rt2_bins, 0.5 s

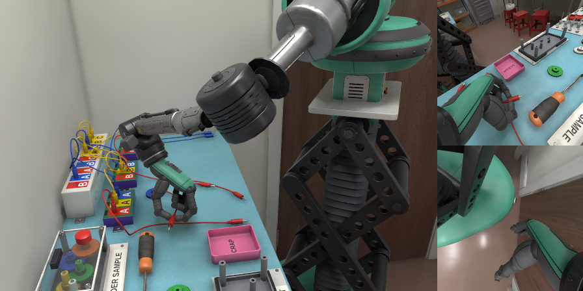R -21 -271 450, -68 -6 -73, 73 -6 -68, 96, tips 15 -12 123, 21 106 124, 4 106 125, -13 107 122, -28 104 102. L 280 416 836, -3 38 -92, 94 31 10, 1, tips 18 -35 106, 19 -57 108, 7 -45 64, -10 -41 57, -22 -40 52. Base. Camera -103 953 1319, 40 -81 -42, -90 -43 -3

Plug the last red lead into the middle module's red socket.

0 128 128 128 128 128 128 0 128 128 128 128 128 128 128 128 128 128 128 128 128 128 128 171 104 172 75 65 197 255 128 125 127 128 130 127 128 128 127 128 128 127 128 127 128 128 128 128
